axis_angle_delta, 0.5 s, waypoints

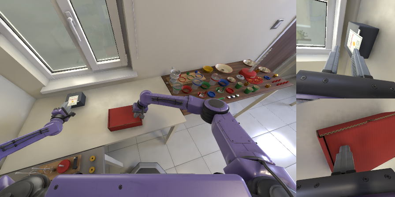R 476 92 87, -8 40 -91, -19 89 40, 0. L 535 594 127, 93 25 -26, -25 -5 -97, 30. Base. Head 0 52. Camera 125 0 728, 62 0 -78, 0 -100 0

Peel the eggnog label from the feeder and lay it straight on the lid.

right position: -0.1 0.0 -0.3; rotation: -0.49 0.86 0.11 0.3
left position: -0.3 0.6 -0.8; rotation: -0.26 -0.52 0.82 1.6
base: -0.1 0.0 0.0
head: 0.1 0.0
